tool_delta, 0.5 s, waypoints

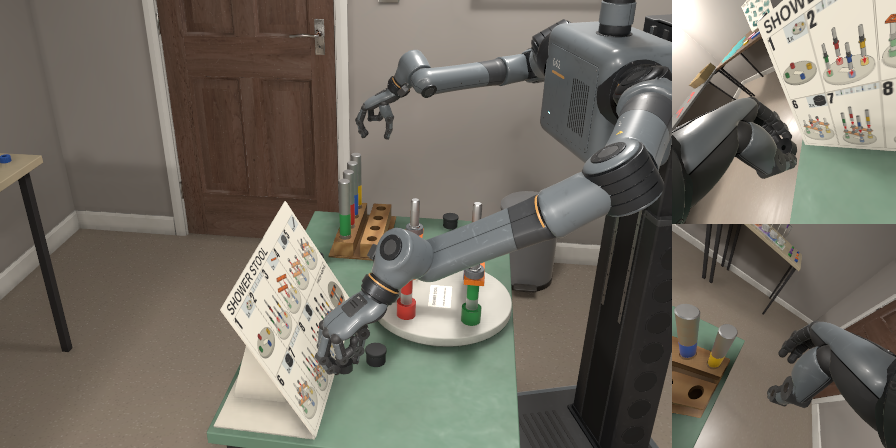R 95 682 1870, 0 100 1, -93 0 38, 49, tips 17 14 124, 26 79 124, 6 80 125, -13 41 67. L -7 763 962, -1 100 0, 90 1 43, 22, tips 17 -27 123, 25 -64 125, 6 -66 124, -13 -41 58. Base. Camera 916, -1 46 89, 100 3 0

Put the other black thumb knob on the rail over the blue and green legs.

R500500500500500500499t500500500i500500500m500500500r500500500 L515533427500500544485t503478493i499511496m500510496r500498498 B500500500
